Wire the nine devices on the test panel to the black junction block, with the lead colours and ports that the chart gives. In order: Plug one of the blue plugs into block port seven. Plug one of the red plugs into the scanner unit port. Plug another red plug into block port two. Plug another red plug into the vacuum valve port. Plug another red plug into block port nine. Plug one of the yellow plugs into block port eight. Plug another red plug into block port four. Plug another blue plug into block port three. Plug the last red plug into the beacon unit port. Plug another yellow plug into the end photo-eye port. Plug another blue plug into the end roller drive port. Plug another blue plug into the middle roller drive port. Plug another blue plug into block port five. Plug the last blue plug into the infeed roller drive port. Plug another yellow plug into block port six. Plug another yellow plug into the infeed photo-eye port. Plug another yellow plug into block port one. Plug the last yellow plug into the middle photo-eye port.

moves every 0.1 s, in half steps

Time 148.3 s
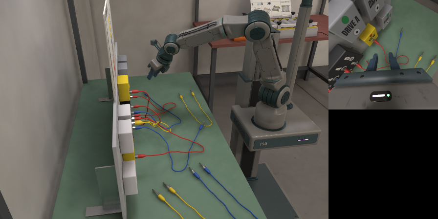C531 R482652579458582539567499574031e588579529

R482556612500526500500
R481562607500526500500
R480566606500526500500
R478572600501524502500
R478578592501522502500
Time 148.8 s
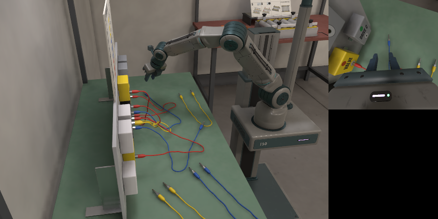C531 R478667605468582547582499558031e567591535

R479584584500520500500
R482586570500516500500
R486574549501510502500
R491552529501506502500
R495524511
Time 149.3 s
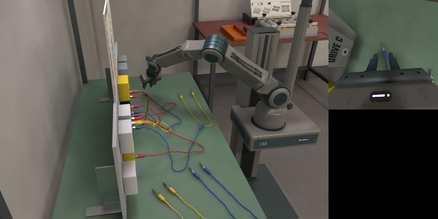C531 R474689624475582551589499545031e552606542

hold
hold
hold
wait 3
R500500497
hold
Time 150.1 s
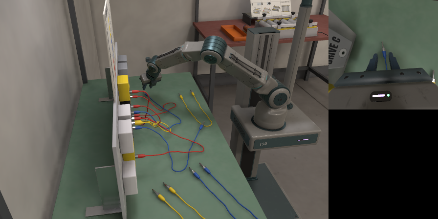C531 R473690624475582551589499545031e552606542

hold
hold
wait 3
R495516514500494500500
R490534527500488500500
R488550531500486500500
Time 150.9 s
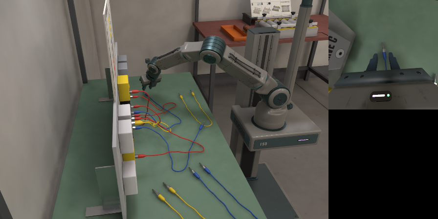C531 R472693627473582550587499548031e551607546

R492556523500488500500
R495546514
R497532507
R498520501
R502514499
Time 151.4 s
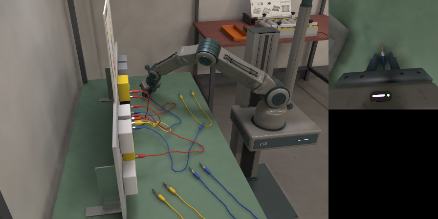C531 R471704631470582549585499553032e547612551

hold
hold
hold
R502508499498500501469
hold
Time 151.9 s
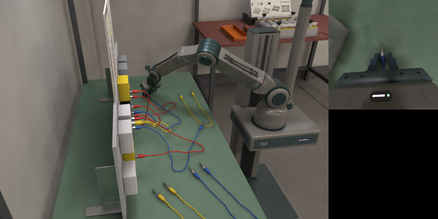C531 R472704631470581550585499553014e548612551

hold
hold
R496508495
hold
hold
R492484489497482500500
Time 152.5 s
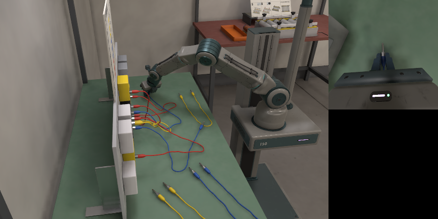C531 R472704631470581549585500553013e548612551

R486462481497462500500
R481444477498444501500
R477442472498430501500
R478444469500422500500
R481446467500420500500
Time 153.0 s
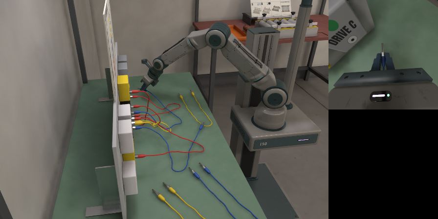C531 R467692625450582527548500588013e562598571

R483450466499420498500
R484456467497422500500
R482472476497436500500
R480488482498454501500
R486500488500476500500
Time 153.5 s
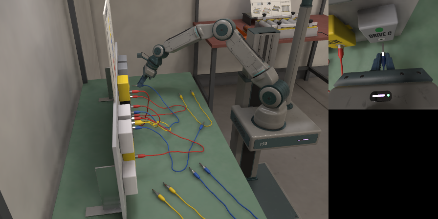C531 R462683618444583494490501599013e571600593

R495502496500492500500
hold
R500500500
hold
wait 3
R502500503
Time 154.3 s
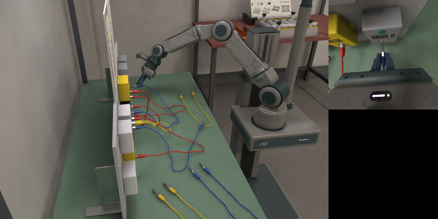C531 R461683617444583492486501599013e571601594

R507498510
R505498511502500499500
R498498504
R486500498
R480500497
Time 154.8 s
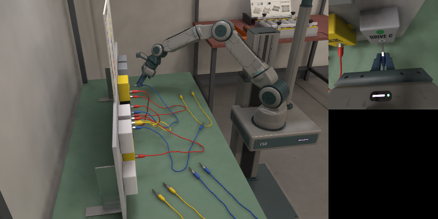C531 R462683618445583492486500599013e570601594

R478500496
R475500496
R469500498
R469498498
R466498497
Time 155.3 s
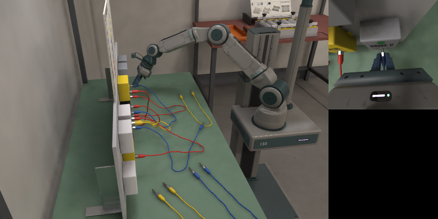C531 R456683618446584492486501599013e565606593

R465498496
R466500497
hold
hold
R492500499
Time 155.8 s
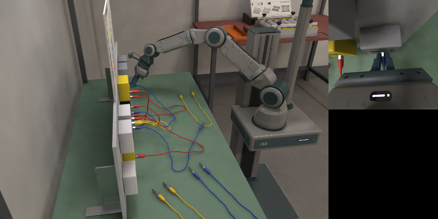C531 R452683617447584492486501599013e563608592

R500500500
hold
R501500502
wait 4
R501500502
R502500503
hold
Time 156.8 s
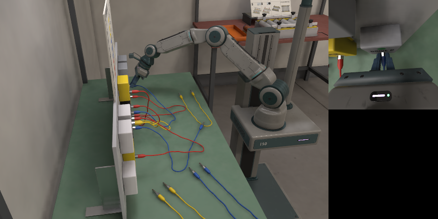C531 R452683617445583492486500599013e564607592

hold
R501500502500500500518
hold
hold
hold
R512490499500504500500
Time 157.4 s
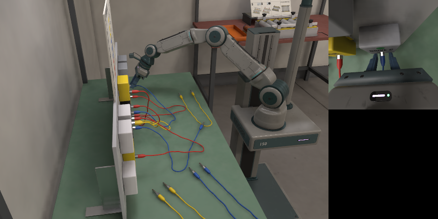C531 R453683618445583492486500599031e564607592

R532476499500512500500
R557460491501524502500
R580452477501536502500
R594452462500544500500
R600456455500548500500
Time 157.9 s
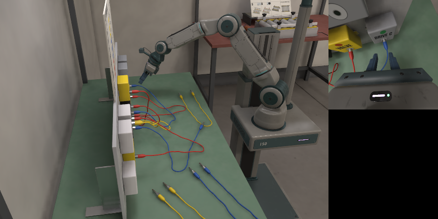C531 R468673613444583506511500599031e577589579

R598464451500548500468
R593472450497548500500
R586478448499548498500e557460407
R579484445499546498500
R575488446500544500500
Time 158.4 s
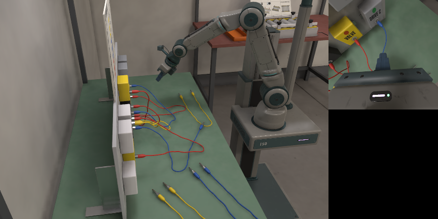C531 R490666601450582527548501588000e593575554

R573494445500544500500
R574496439500546497500
R576500435500548497500
R581504427500552497500
R583510420502556499500
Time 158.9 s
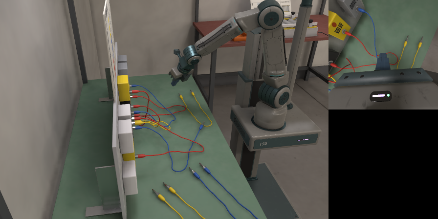C531 R512665582467583546583501556000e606571543

R581516414503560498500
R577524412503560498500
R573534410502560499500
R568542409502558499500
R559554408500558497500
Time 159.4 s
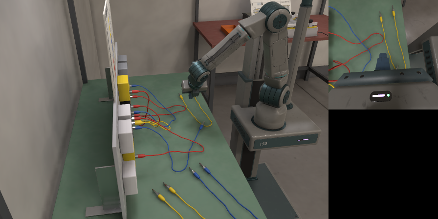C531 R532673559495582557600501507000e606572533

R552566411500556497500e451530429
R541580421500552497500
R532584438500544497500
R519574462500532500500
R511552485500520500500
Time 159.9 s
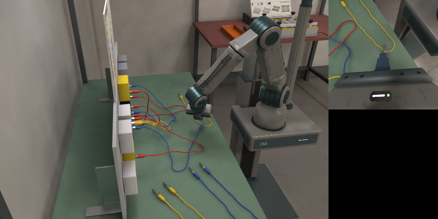C531 R541692540520582554594501465000e593582516

R506526498
hold
hold
R500500500
R500500500500502500500
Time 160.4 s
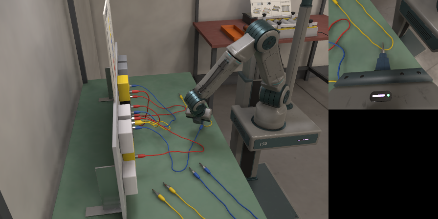C531 R542696540522582553592500462000e591583514

R500500500500502500532
hold
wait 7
R499500498
hold
hold
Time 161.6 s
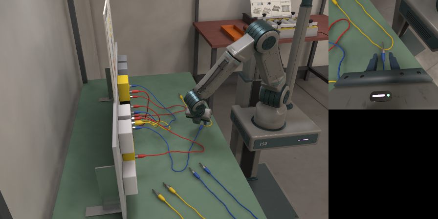C531 R542696540522582553592500461032e590584514

R503518508500504500500
R506534515500506500500
R503536515
R502526506
R500518500
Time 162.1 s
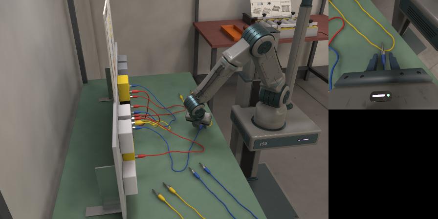C531 R543702542524582552591500458032e587587511

R500514500
R500508500
R500504500498502501468
hold
R500504500500500500500
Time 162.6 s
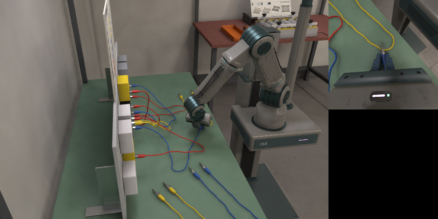C531 R543703542524582552591500458013e586587511

R498504501
hold
hold
hold
hold
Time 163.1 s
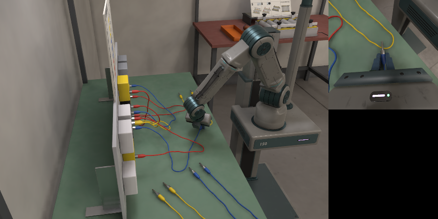C531 R543703542524582552591500458013e586588510

hold
hold
R494476499498496501500
R490442500498490501500e533468533
R482406506501478502500e552454551
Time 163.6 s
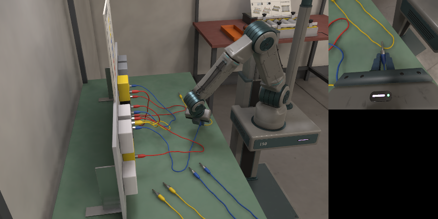C531 R541695542521582553593500463013e589584514

R469390515501464502500
R450390533500450500500
R435400554500438500500
R420416567501430502500
R413432575501426502500
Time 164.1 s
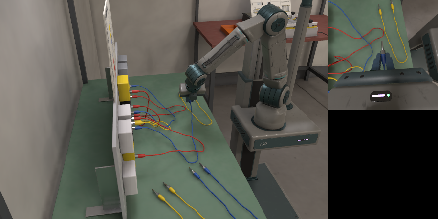C531 R528671553495583556600501507013e604573531

R409444578501424502500
R405452581501424502500
R407460580501426502500
R407466577500430500500
R415470571500438500500
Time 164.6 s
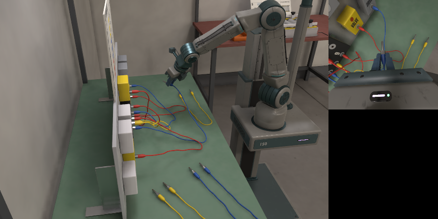C531 R502658576460583539570500572013e606571542

R421474565500444503500
R426478561500446503500
R426478561501448502500
R426480561501448502500
R418482561498444501500e440526578
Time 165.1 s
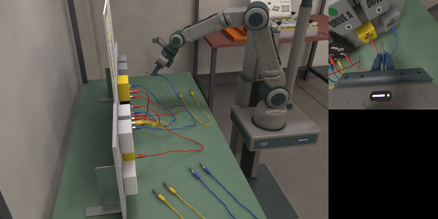C531 R483653592446583516528499596013e595574552

R409482568498440501500
R414488562498444501500
R429496541498454501500
R455500520498472501500
R480502507
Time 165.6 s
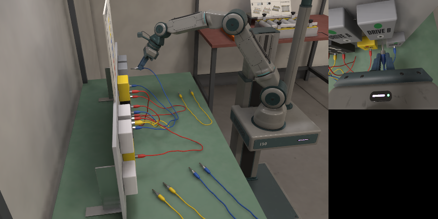C531 R466651604444583493489500599013e578585571

hold
R502498499501500502500
R500500500
hold
hold
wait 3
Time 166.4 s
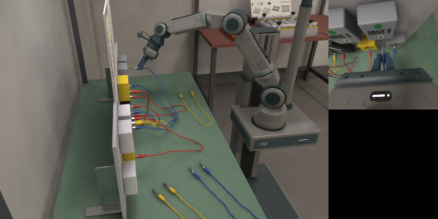C531 R466651604444582494489500599013e578585571

R493496497499500498500
R485494493499498496500
R478498494
R478500496
R476498498
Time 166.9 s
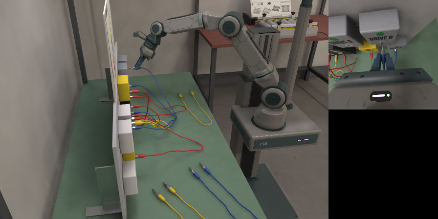C531 R462650603445584493488501599013e574588572

R470500497
R469502498
R468502496
R468502496
R465502496
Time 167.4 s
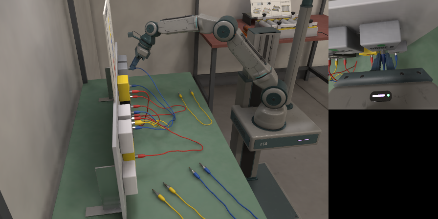C531 R456650602447584493487501599013e568592572

R476502498
hold
hold
hold
R493502500
R503502500
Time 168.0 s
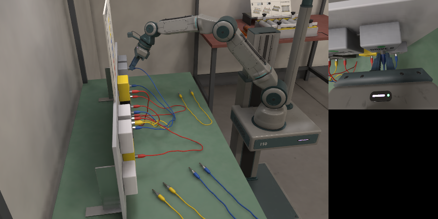C531 R455650602446584493487501599013e568593572

R504502502
hold
hold
R500500500500500500500
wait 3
R500500500500500500519
hold
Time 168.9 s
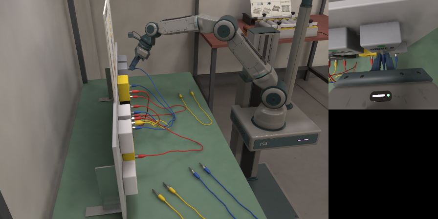C531 R455650602445583493488500599025e569592572

hold
hold
R510494497500502500500
R532480489500506500500
R555466473500510500500
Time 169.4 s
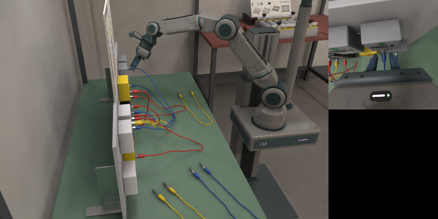C531 R457650602445583494489500599032e572589570

R573462447500514500500
R578468424500518500500
R578478407500522500500
R573488400500522500500
R569494398502522499500
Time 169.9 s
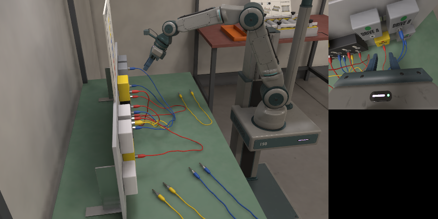C531 R475642584444583502505501600032e594575555

R567498395500522497500
R563504393499524498500
R560508392500524500500
R559510391500524500500
R558514392500524500500
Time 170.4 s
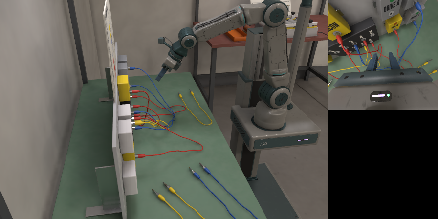C531 R493642552446583516528500596032e610570547

R555518391500524500500
R552520391500524500500
R552522391499524498500
R551524389497524500500
R548528389500526500500
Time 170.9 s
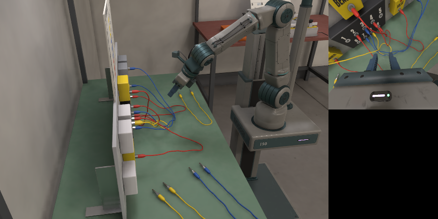C531 R506647526450583526546500589032e613570541

R546532390500526500500
R545534391500524500500e465514451
R545536391500524500500
R543542392500526500500
R541546389500526500500
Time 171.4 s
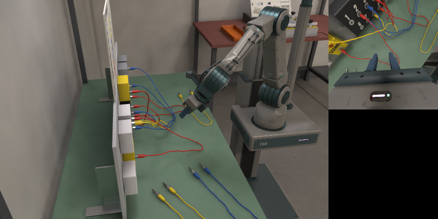C531 R518657493458582538567500575032e603574527

R539550393500524500500
R536556395500524500500
R535564398500524500500
R531572403500524500500
R525582415497522500500e464566420
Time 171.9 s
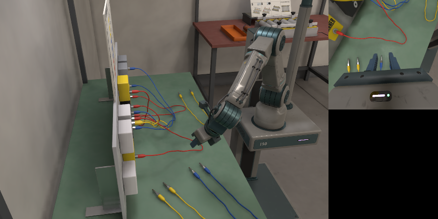C531 R528673466467582547582499557032e594587503

R516586434497520500500e466564433
R507576465500514500500e475550452
R502554486500506500500
R499526498
hold
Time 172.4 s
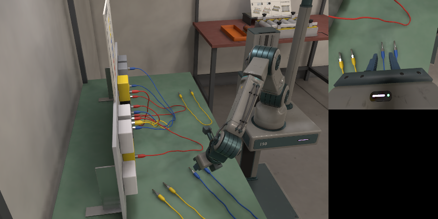C531 R530690457473582550587500548032e589599492

hold
hold
hold
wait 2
R493518510
R485538521
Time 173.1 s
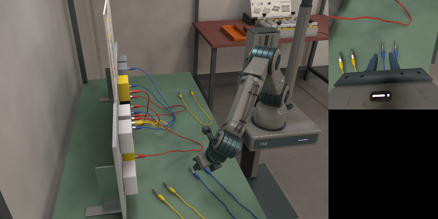C531 R530690457472582550587500549032e588599492

R484554522
R487556517501500502500
R493546510
R496532505
R500520503
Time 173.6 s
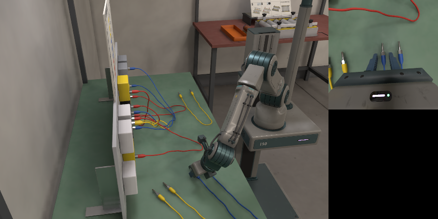C531 R526703461472582550587500549032e586603489

R500514500
R500508500
R500508500499500498468
hold
R496508498498500501500
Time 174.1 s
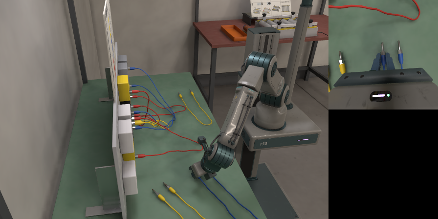C531 R527704461473582550587499549014e585603489

R497508500
hold
hold
R498480497498498501500
R501446494e509472523
R508406497498496501500e520454538
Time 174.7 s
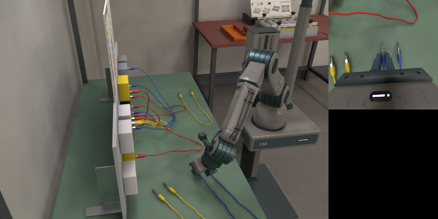C531 R527697461471582550587500549013e587601491

R510384503498492501500e529446543
R509376513501488502500e537440552
R508376524503486500500
R503382542502482499500
R497388557500478500500
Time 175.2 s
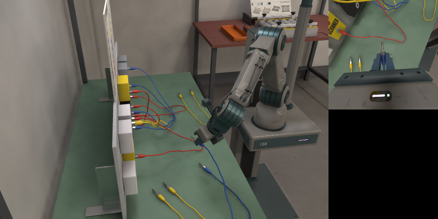C531 R529668465466582546581500559013e596585506

R487400574501474502500
R478414585501472502500
R466428593500470500500
R458438599500468500500
R451452602502468499500
